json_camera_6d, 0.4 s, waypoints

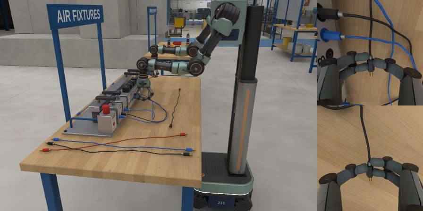R -35 -238 2096, 0 93 37, -48 -32 81, 5, tips 0 -12 129, 12 8 130, -12 11 130. L -93 -35 1580, 0 93 37, 99 5 -12, 7, tips 0 14 129, 12 -10 130, -12 -10 131. Base. Camera 584, -1 -93 -37
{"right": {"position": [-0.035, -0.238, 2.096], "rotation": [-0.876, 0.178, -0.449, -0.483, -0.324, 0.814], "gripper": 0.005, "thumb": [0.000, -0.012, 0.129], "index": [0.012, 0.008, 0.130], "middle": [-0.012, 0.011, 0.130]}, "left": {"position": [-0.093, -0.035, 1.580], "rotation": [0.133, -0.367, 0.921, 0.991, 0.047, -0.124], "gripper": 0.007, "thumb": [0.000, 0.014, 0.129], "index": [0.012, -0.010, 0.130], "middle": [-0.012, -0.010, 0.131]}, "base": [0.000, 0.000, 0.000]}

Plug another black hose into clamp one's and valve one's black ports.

{"right": {"position": [-0.041, -0.306, 2.063], "rotation": [-0.875, 0.182, -0.448, -0.483, -0.312, 0.818], "gripper": 0.000, "thumb": [0.000, 0.010, 0.111], "index": [0.012, -0.011, 0.117], "middle": [-0.012, -0.011, 0.116]}, "left": {"position": [-0.094, -0.107, 1.557], "rotation": [0.133, -0.367, 0.921, 0.991, 0.046, -0.125], "gripper": 0.000, "thumb": [0.000, 0.007, 0.126], "index": [0.012, -0.004, 0.128], "middle": [-0.012, -0.004, 0.127]}, "base": [0.000, 0.000, 0.000]}
